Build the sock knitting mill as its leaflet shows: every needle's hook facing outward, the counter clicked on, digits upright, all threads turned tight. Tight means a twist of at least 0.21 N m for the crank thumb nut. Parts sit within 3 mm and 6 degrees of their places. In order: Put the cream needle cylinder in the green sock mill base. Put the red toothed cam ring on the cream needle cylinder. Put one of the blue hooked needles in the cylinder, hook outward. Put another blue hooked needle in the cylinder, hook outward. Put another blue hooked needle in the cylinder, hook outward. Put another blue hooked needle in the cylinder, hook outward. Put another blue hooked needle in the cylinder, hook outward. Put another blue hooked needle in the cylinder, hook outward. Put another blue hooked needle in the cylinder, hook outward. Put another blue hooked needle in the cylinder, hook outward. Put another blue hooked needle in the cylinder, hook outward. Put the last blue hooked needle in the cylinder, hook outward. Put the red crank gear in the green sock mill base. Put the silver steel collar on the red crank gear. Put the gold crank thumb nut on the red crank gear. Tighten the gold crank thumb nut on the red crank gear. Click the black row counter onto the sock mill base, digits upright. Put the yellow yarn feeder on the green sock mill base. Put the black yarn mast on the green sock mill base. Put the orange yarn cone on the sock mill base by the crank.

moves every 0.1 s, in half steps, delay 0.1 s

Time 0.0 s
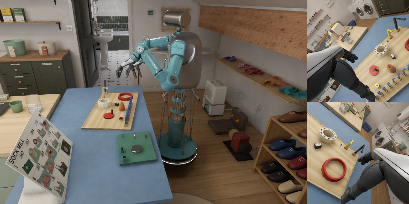C527 R461646662500600500401500510096t515488623i521606624m504606625e484594733 L457618576500600500599500490096t515512623i521394624m504394625e528618548

hold
L504510498494502501500e511498496
L508526496487506500500e529494489
L518552499480512500500e542506495
L529578505478518498500
L541592512484520498500
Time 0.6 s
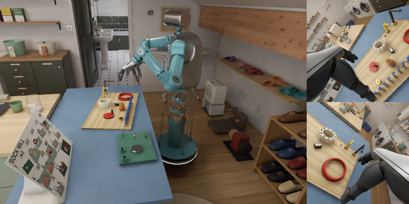C527 R461646662500600500401500510096t515488623i521606624m504606625e484594733 L461629576500599487598498482096t515512623i521394624m504394625e537620548

L551596519491518498500
L560594524497512498500
L567588527504506495500
L572582525509500495500
L574576519511494496500
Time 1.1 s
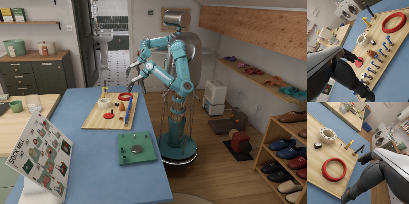C527 R461646662500600500401500510096t515488623i521606624m504606625e484594733 L477653582501599487596495473096t515512623i521394624m504394625e561633559

L577574512512488494500
L581574507513482490500
L582572503513478487500e591498571
L580564502510478487500e581498578
L569548503506480489500e565492566
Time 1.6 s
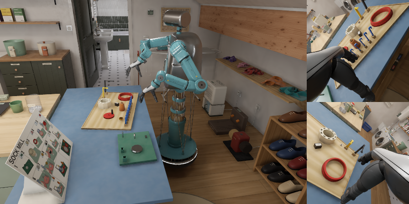C527 R461647662500600500401500510096t515488623i521606624m504606625e484594733 L501674584512599499599488490096t515512623i521394624m504394625e588635578

L550532504505486491500e544488544
L529518502504492495500e523490523
hold
hold
hold
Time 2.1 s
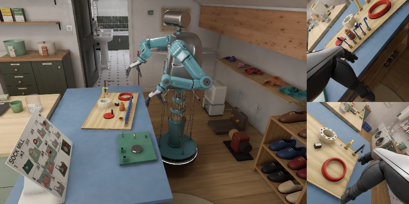C527 R461646662500600500401500510096t515488623i521606624m504606625e484594733 L506677585515599502599485495096t515512623i521394624m504394625e594633585

hold
B500503502
B499512506
B499523511
B498534517
B497544522
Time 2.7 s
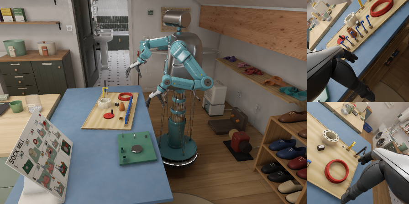C527 R461646653500600500400500508096t515488623i521606624m504606625e481594721 L508676577515599502599485497096t515512623i521394624m504394625e596633576

B496552525
B495558528
B495562531
B495564532
B495563531
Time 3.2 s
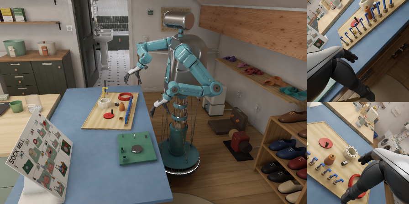C527 R464646610500600500400500497096t515488623i521606624m504606625e476594679 L519677540514599504599485508096t515512623i521394624m504394625e607633548

B495561530
B496557528
B496550525
B497542522
B498533517
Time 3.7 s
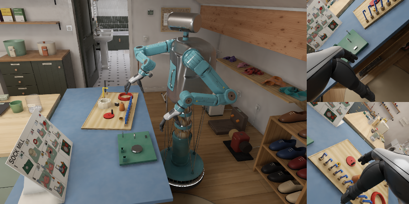C527 R471647568500600500401500486096t515488623i521606624m504606625e476594640 L533677504514599506597485518096t515512623i521394624m504394625e619633523

B498523511
B499511505
B501506503
B503511506
B505522512
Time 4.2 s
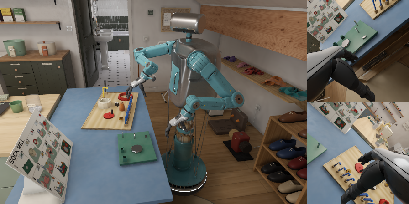C527 R474646557500600500401500483096t515488623i521606624m504606625e476594629 L538676494514599505597486521096t515512623i521394624m504394625e623633517

B507534517
B509544522
B510552526
B511558529
B512562531
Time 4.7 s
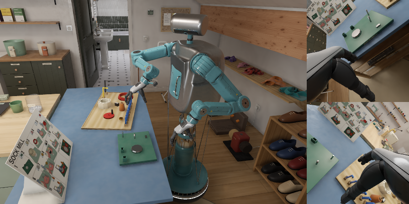C527 R477646521500600500403500474096t515488623i521606624m504606625e473594595 L547677465513599507594485530096t515512623i521394624m504394625e629633496

B512563532
B512563532
B511560531
B510555528
B509548525
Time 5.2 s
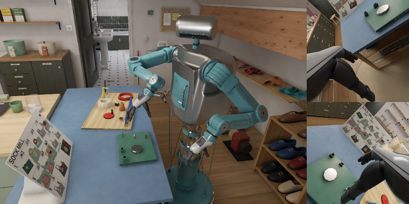C527 R486647479500600500407500464096t515488623i521606624m504606625e474594549 L561677431512599508590485540096t515512623i521394624m504394625e641633469

B508539520
B506529515
B504519510
B502508505
hold
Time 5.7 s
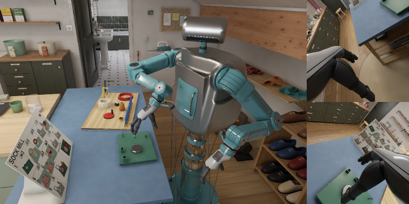C527 R493646457500600500409500458096t515488623i521606624m504606625e476594529 L571677413512599509588485546096t515512623i521394624m504394625e647633459

hold
hold
hold
hold
hold
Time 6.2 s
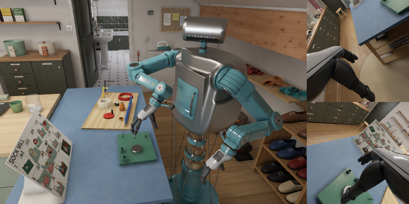C527 R493646457500600500409500458096t515488623i521606624m504606625e476594530 L571677414512599509588485546096t515512623i521394624m504394625e646633459

hold
Rt500499500i500501500
Rt500494498i500507497m500504498
Rt500486493i500516491m500512493
Rt500481488i500521487m500515490
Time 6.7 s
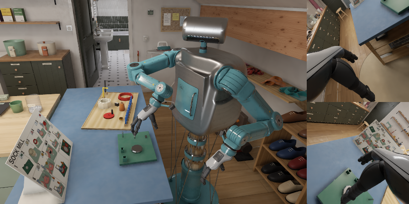C527 R493646457500600500409500458096t515482621i521611622m504611623e476594530 L571677414512599509588485546096t515512623i521394624m504394625e646633459

Rt502482486i500519485m500515488
Rt502488489m500513489
Rt500494494i500506492m500509493
hold
Ri500501499
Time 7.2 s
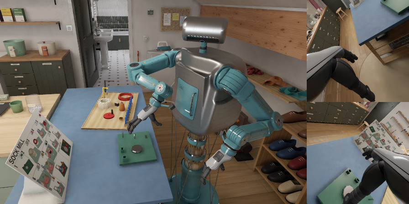C527 R493646457500600500409500458096t516463606i521630607m504629609e476594530 L571677414512599509588485546096t515512623i521394624m504394625e646633459

R498494506t499505505i500493506m500495505
R490478520500504500500t500511509i500487510m500489509
R474470543500510500500t500512509i500487510m500488510
R456474572500514500500t500510507i500489508m500488508
R443484595500518500500t500507504i500495504m500494504e464488586
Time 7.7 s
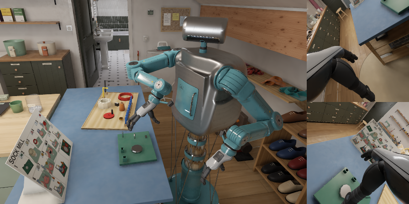C527 R488641466500600500407500463096t515475616i521617618m504617619e472592538 L571677414512599509588486546096t515512623i521394624m504394625e646633459

R439494607500522500500i500496502m500496502e466490598
R437500610501522498500t500502501m500499500e475496607
R435506612503522500500t500501500i500493503m500496502e483500613
R435510612502522501500t500494496i501500500m500500501e493500613
R437512610502522501500t500501500i500501499e501498615
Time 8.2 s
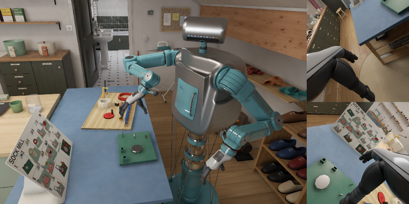C527 R472641493500600500402500481096t515480619i521610621m504612622e465591567 L571677414512599509588486546096t515512623i521394624m504394625e646633459

R437514610501522498500t500512504i500495502m500497501e511496615
R438516609501522498500t500501501i500501500m500500499e520496614
R437516610500522500500t500501501i500501500m500499500e531496610
R437516610502522501500t500508502i500494501m500497500e537492602
R437520610502522501500t500499500i500502499m500501500
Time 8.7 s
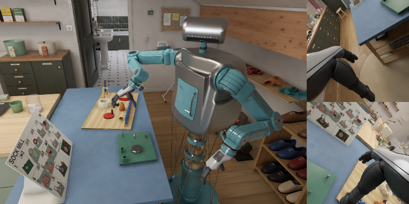C527 R455645522500600499400500501096t515482620i521611621m504612622e472590598 L571677414512599509588486546096t515512623i521394624m504394625e646633459

R438522609500522500500
R438522609500522500500m500503499
R438524609500522500500
R438524609502522501500
R438526609502520501500
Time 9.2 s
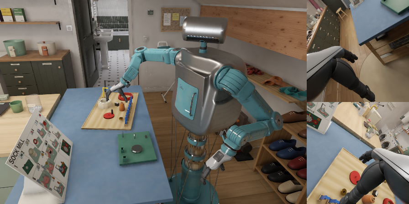C527 R439651552501600500402501521096t515481620i521612620m504613621e484589617 L571677414512599509588486546096t515512623i521394624m504394625e646633459

R436526608502520501500
R438530609500522500500e524492524
R439532607499522502500e518494516
R439532607499522502500e513496513
R440536606502520501500
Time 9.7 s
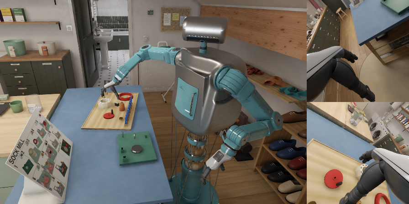C527 R422659581501600500408501540096t515481620i521612620m504613621e491587624 L571677414512599509588486546096t515512623i521394624m504394625e646633459

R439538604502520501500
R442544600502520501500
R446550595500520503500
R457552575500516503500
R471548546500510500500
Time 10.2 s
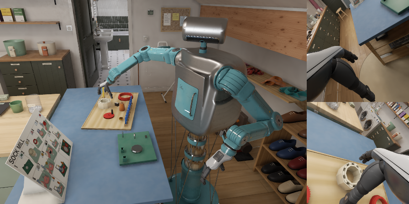C527 R407671608500600500417500556096t515481619i521612620m504613621e487592620 L571677414512599509588485546096t515512623i521394624m504394625e646633459

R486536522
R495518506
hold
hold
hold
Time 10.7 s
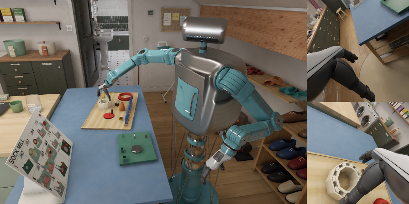C527 R404677612500600500419500558096t515481619i521612620m504613621e486594618 L571677414512599509588485546096t515512623i521394624m504394625e646633459

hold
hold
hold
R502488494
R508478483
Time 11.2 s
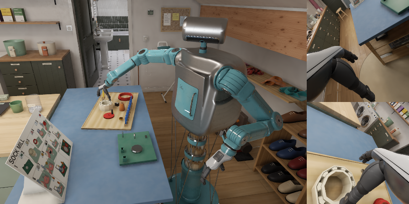C527 R404677612501600500419500558096t515481619i521612620m504613621e486594618 L571677414512599509588485546096t515512623i521394624m504394625e646633459

R516484467500502503500
R522498456
R517514465
R510522480
R505516491
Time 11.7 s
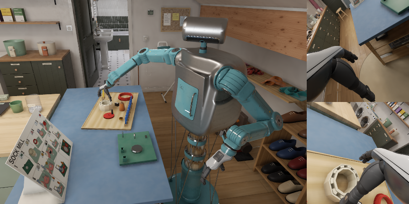C527 R408676604499600500419499559096t515481619i521612620m504613621e486594619 L571677414512599509588485546096t515512623i521394624m504394625e646633459

hold
hold
hold
R500516500500500497500
R503530500t500504502i500498502m500498502
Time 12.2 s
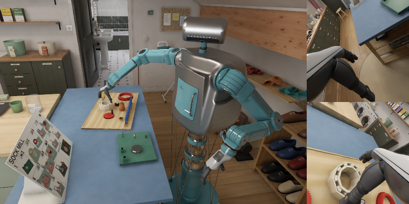C527 R408678603500600500419500559096t515481619i521612620m504613621e486594618 L571677414512599509588486546096t515512623i521394624m504394625e646633459

R503536500t500506503i500495503m500496503
R500532500t500506503i500493504m500495503e491508485
R500520500t500505502i500492503m500494502
Rt500505502m500494501
R500502500m500495501
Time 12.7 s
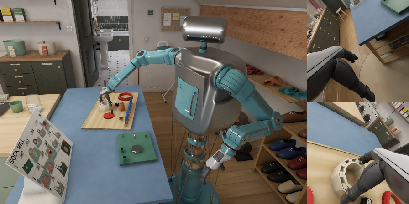C527 R408685604500600500419500559096t515488623i521605624m504605625e484596615 L571677414512599509588485546096t515512623i521394624m504394625e646633459

Rt500503501i500503499m500496501
Rt500499499m500494500
Rt500499500i500502499m500499500
Rt500509503i500494502m500497501
Rt500520504i499487503m500494501
Rt500528505i499483504m500490501
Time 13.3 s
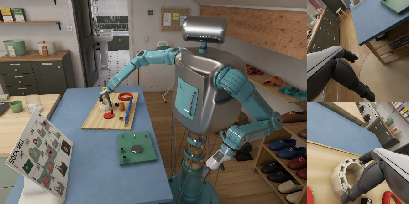C527 R408685603500600500419500559096t515490624i521604624m504603625e484597615 L571677414512599509588485546096t515512623i521394624m504394625e646633459

Rt500526504m500489501
Rt501530504i500482504m500485500
R500500500
R500490500
R500478500
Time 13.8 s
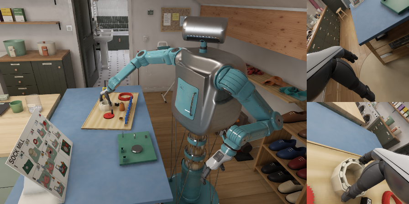C527 R409684603501600500419501559096t516491624i521603625m504602626e484596615 L571677414512599509588485546096t515512623i521394624m504394625e646633459

R499470502
R499472502
R500482500
hold
R500496500
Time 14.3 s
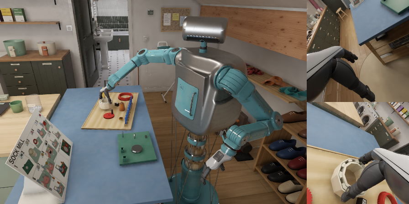C527 R408679604500600500419500559096t515491624i521603625m504601626e486594617 L571677414512599509588485546096t515512623i521394624m504394625e646633459

hold
hold
hold
R507480488500490500500
R516462470500480500500
R532454443499462502500
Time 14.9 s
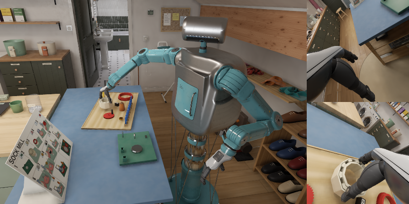C527 R411674599500600500414500550096t516491624i521603625m504601626e487592620 L571677414512599509588485546096t515512623i521394624m504394625e646633459

R547456417498444499500
R556460402498432499500
R560466394498428499500
R561474393498426499500
R559478392498426499500
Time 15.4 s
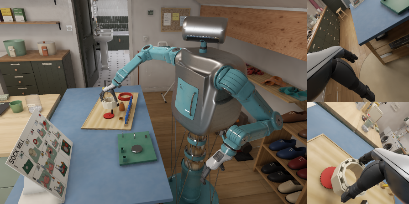C527 R426665573500600500401500489096t516491624i521603625m504601626e494588626 L571677414512599509588485546096t515512623i521394624m504394625e646633459

R559482392498426499500
R559484392498426499500
R562486391497426498500e480498484
R561488390497426498500e468498473
R559490392498426499500e461502465
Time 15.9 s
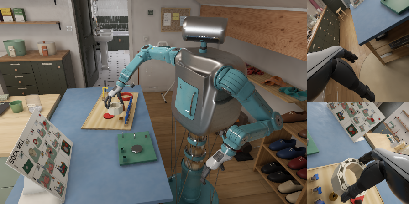C527 R440661547501600499425501434096t516491624i522603625m504601625e490588623 L571677414512599509588485546096t515512623i521394624m504394625e646633459

R559494392498426499500e454504454
R561496393498426499500
R559498392498426499500
R559502392500428497500
R558502393500428497500
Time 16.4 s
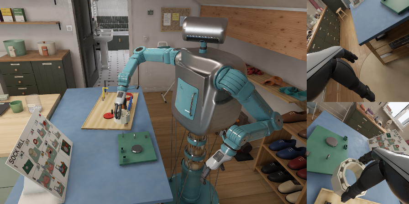C527 R456661518503600501483501401096t516491624i521603625m504601626e477590607 L571677414512599509588485546096t515512623i521394624m504394625e646633459

R560506394498426499500
R561510393498426499500e457522386
R561518393500428500500e467528373
R558524393500428500500e481536366
R555538401500432500500e497544364
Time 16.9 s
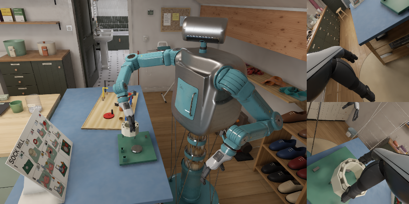C527 R472665489503600503549501413096t516491624i521603625m504601625e467597575 L571677414512599509588485546096t515512623i521394624m504394625e646633459

R549548414500440500500e511544372
R534550443500460500500t500530504i499482504m501486500e517538410
R518542471499480502500e515530451
R505524491e508514483
R501508498
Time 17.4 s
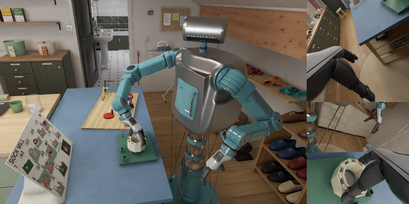C527 R480676476502600504574501433096t515490624i521602625m504601626e470606554 L571677414512599509588485546096t515512623i521394624m504394625e646633459

R500500500500500500500
hold
hold
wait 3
R499498502
hold
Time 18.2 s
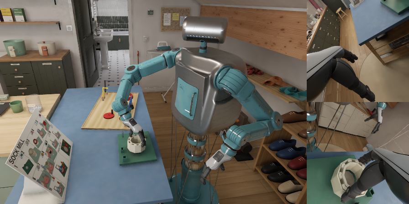C527 R480676476502600504574501433096t515490624i521602625m504601626e470606554 L571677414512599509588485546096t515512623i521394624m504394625e646633459

hold
Ri498483503
hold
R500500497
R500504497502502497500
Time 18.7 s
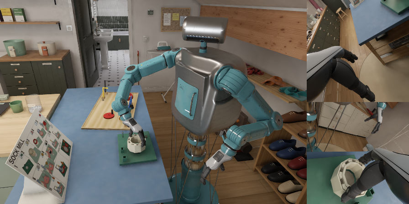C527 R480677476502600504574501433096t515490624i521602625m504601626e470606554 L571677414512599509588485546096t515512623i521394624m504394625e646633459

R501508496
R501510498502502497500
R500510500
R500510500500500500500
R500510500
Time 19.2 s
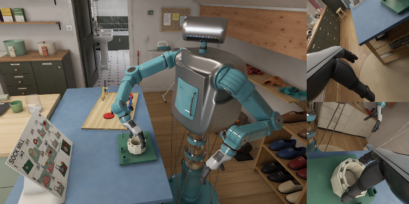C527 R480679476504600505573500432096t515490624i521602625m504601626e471608553 L571677414512599509588485546096t515512623i521394624m504394625e646633459

R500510500
R500510500
R500510500
R500506500
hold
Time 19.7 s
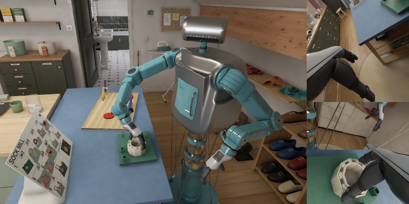C527 R480682476504600505573500432096t515490624i521603625m504601626e472609552 L571677414512599509588485546096t515512623i521394624m504394625e646633459

hold
Rt500521504i500489503m501491501
R500500500t500506502i500497501m500497500
Rt500499500i499500500m500501500
R500500500t500499500i499500500m500501500
Rt500499500i500501500m500502500
Rt500499499i500502499m500503500
Rt500495497i500506497m500507498
R500496500t500495497i500508496m500507498
R500478500t500497499i501509495
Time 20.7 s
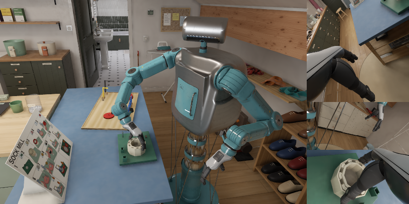C527 R480681476504600505573500432096t515483620i521606624m504608624e472609552 L571677414512599509588485546096t515512623i521394624m504394625e646633459

R498460503500502500500t500503502i501503499m500500501
R489450511500506500500t500498499i500506496m500504497
R474450523500514500500t500492495i500513492m500509493e481464541
R452458549500532500500t502486491i500515490m500513490e481464574
R432466574500548500500t500489493e487468604
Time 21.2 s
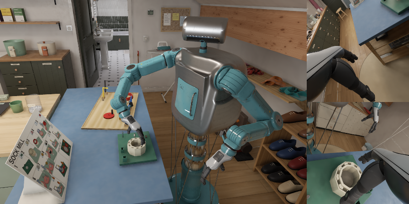C527 R476671479504600505568501426096t516479619i521614620m504616619e468602562 L571677414512599509588486546096t515512623i521394624m504394625e646633459

R423476592497556500500t499494496i500507494e498472620
R422482599499560502500i500502497e508472620
R426488605500562500500e519474616
R432492607500562500500i500499500e528474611
R435494609500564500500e537476605
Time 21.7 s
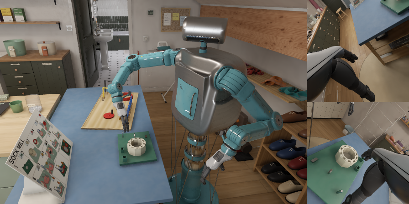C527 R454665508505600501514500401096t515470613i521623613m504623614e471594593 L571677414512599509588486546096t515512623i521394624m504394625e646633459

R440496613500566500500e543476597
R446498615502566501500e548476588
R450500616502566501500e551478581
R453502618500568503500
R459504620502568501500
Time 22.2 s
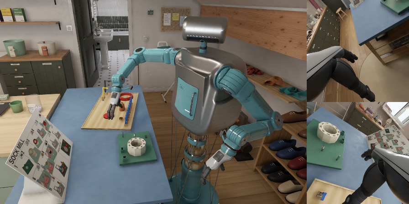C527 R441665535504600498459500409096t515470613i521623613m504623614e484589617 L571677414512599509588486546096t515512623i521394624m504394625e646633459

R464504621500568500500
R468506622500568500500
R474506622502568501500
R478508625502568501500
R483510626503570500500
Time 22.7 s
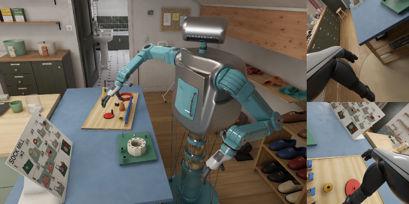C527 R432666572502600497410500456096t515470613i521623613m504623614e499586630 L571677414512599509588486546096t515512623i521394624m504394625e646633459

R487510627503570500500
R493512626502568501500
R498514626502566501500
R504516625503566500500
R508518626503566500500
